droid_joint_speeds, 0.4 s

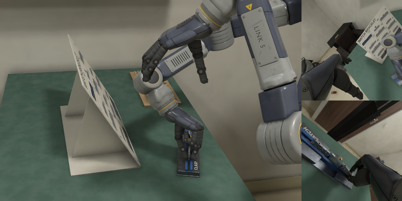R joints -21 71 -89 27 122 -93 -145, 401 153 38, -9 34 -94, -100 -4 8, 0, tips 15 38 125, 16 58 126, 6 44 67, -10 42 59, -22 41 54. L joints 60 71 -35 112 62 -115 23, 437 322 341, 0 0 -100, -100 0 0, 96, tips 15 12 123, 21 -106 124, 4 -106 125, -13 -107 122, -28 -104 102. Torso joints 589. Base. Camera 370 1132 676, 13 -89 -44, -99 -16 3

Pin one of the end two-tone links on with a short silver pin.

[0.00, 0.00, 0.00, 0.00, 0.00, 0.00, 0.00, 0.93, 0.000, -0.011, 0.000, -0.001, 0.008, 0.000, 0.000, 0.001, 0.014, 0.000, 0.001, 0.004, 0.001, -0.003, 0.007, 0.00, 0.00, 0.00, 0.00, 0.00, 0.00, 0.00, 0.00, 0.000, 0.000, 0.000, 0.000, 0.000, 0.000, 0.000, 0.000, 0.000, 0.000, 0.000, 0.000, 0.000, 0.000, 0.000, 0.000, 0.000, 0.000, 0.000]
